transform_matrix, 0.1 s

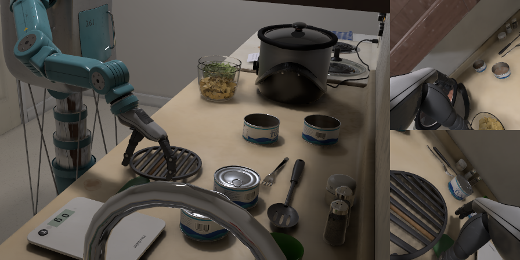R 586 -584 46, -1 -13 -99, 100 -9 0, 96, tips 15 -12 123, 22 106 124, 4 106 125. L 570 -1 380, 0 0 -100, -100 0 0, 96, tips 15 12 123, 21 -106 124, 4 -106 125. Camera 987 -1479 573, -28 87 -40, 94 33 4
right matrix: 0.085 0.996 -0.013 0.586 0.987 -0.086 -0.133 -0.584 -0.134 -0.001 -0.991 0.046; gripper: 0.096; thumb: 0.015 -0.012 0.123; index: 0.022 0.106 0.124; middle: 0.004 0.106 0.125
left matrix: 0.000 -1.000 0.000 0.570 -1.000 0.000 0.000 -0.001 0.000 0.000 -1.000 0.380; gripper: 0.096; thumb: 0.015 0.012 0.123; index: 0.021 -0.106 0.124; middle: 0.004 -0.106 0.125

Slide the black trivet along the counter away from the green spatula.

right matrix: 0.084 0.996 -0.014 0.586 0.988 -0.085 -0.132 -0.584 -0.133 -0.002 -0.991 0.041; middle: 0.004 0.106 0.126
left matrix: 0.001 -1.000 0.000 0.570 -1.000 -0.001 0.000 -0.001 0.000 0.000 -1.000 0.380
